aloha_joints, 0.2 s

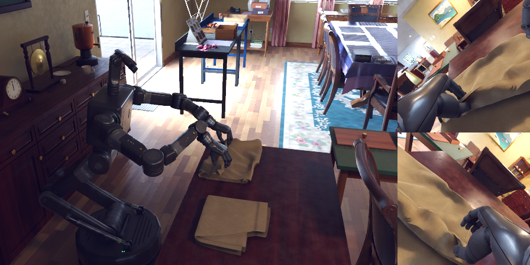R joints 81 35 -69 97 39 -84 64, 619 -158 61, 7 -1 -100, 99 -14 7, 44, tips 15 17 124, 21 76 125, 4 77 125, -13 76 122, -28 79 110. L joints 82 28 -76 93 31 -67 61, 647 64 53, 25 -4 -97, -96 14 -25, 0, tips 16 -39 125, 21 -53 126, 9 -52 127, -13 -47 122, -27 -49 110. Torso joints 182. Base. Camera 625 -1789 1026, -6 90 -44, 100 7 0
[1.428, 0.489, -1.319, 1.632, 0.544, -1.178, 1.066, 0.00, 0.016, -0.039, 0.125, 0.021, -0.053, 0.126, 0.009, -0.052, 0.127, -0.013, -0.047, 0.122, -0.027, -0.049, 0.110, 1.422, 0.617, -1.210, 1.700, 0.686, -1.462, 1.121, 0.46, 0.015, 0.017, 0.124, 0.021, 0.076, 0.125, 0.004, 0.077, 0.125, -0.013, 0.076, 0.122, -0.028, 0.079, 0.110, 0.182, 0.000, 0.000, 0.000]

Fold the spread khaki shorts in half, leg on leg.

[1.399, 0.520, -1.322, 1.710, 0.439, -1.175, 1.127, 0.00, 0.019, -0.077, 0.106, 0.019, -0.032, 0.117, 0.005, -0.039, 0.120, -0.013, -0.047, 0.122, -0.027, -0.049, 0.110, 1.439, 0.610, -1.195, 1.680, 0.725, -1.480, 1.098, 0.48, 0.015, 0.016, 0.124, 0.021, 0.077, 0.125, 0.004, 0.077, 0.125, -0.013, 0.078, 0.122, -0.027, 0.079, 0.110, 0.182, 0.000, 0.000, 0.000]
